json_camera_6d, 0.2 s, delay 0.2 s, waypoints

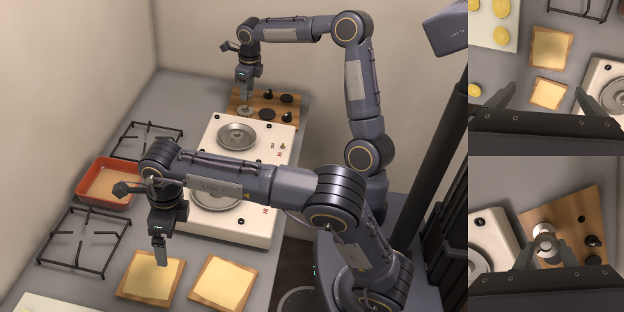R 42 -211 1550, -3 72 69, 40 -62 67, 46. L -139 175 1002, -3 73 68, 14 -67 73, 110. Base. Camera 1008, 3 -73 -68
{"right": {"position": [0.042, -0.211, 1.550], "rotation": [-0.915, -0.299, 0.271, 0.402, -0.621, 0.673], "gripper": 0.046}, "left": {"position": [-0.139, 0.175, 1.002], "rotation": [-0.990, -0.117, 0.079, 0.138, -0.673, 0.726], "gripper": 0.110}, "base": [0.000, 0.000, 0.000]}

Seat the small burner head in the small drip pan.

{"right": {"position": [0.033, -0.183, 1.499], "rotation": [-0.998, -0.063, 0.017, 0.056, -0.685, 0.726], "gripper": 0.035}, "left": {"position": [-0.139, 0.175, 1.002], "rotation": [-0.990, -0.118, 0.078, 0.138, -0.674, 0.725], "gripper": 0.110}, "base": [0.000, 0.000, 0.000]}
